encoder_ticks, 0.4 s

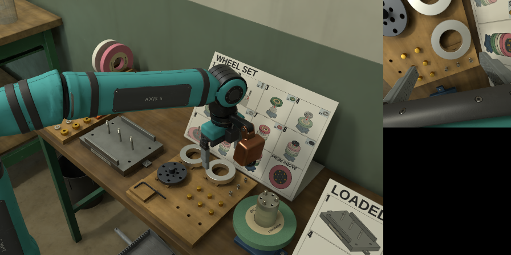R joints 38 -3 105 0 77 78, 508 -350 941, 1 -2 -100, 90 -44 2, 104. Base. Camera -211 -608 1644, 70 34 -62, 44 -90 0
2479,2015,3241,2044,2921,2939,104,0,0,2048

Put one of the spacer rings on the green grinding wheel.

2457,2040,3273,2048,2881,2958,104,0,0,2048
